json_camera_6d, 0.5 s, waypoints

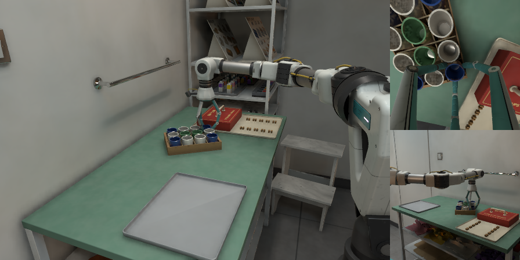R 53 -10 1351, 2 93 38, 55 -33 77, 44, tips 0 -28 198, 24 14 199, -26 15 199. Base. Camera 548, -3 -93 -37
{"arm": {"position": [0.053, -0.010, 1.351], "rotation": [-0.833, -0.190, 0.520, 0.553, -0.325, 0.767], "gripper": 0.044, "thumb": [0.000, -0.028, 0.198], "index": [0.024, 0.014, 0.199], "middle": [-0.026, 0.015, 0.199]}, "base": [0.000, 0.000, 0.000]}

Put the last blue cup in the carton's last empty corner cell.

{"arm": {"position": [0.053, -0.008, 1.352], "rotation": [-0.833, -0.190, 0.520, 0.553, -0.325, 0.767], "gripper": 0.058, "thumb": [0.000, -0.035, 0.198], "index": [0.030, 0.018, 0.199], "middle": [-0.030, 0.018, 0.199]}, "base": [0.000, 0.000, 0.000]}
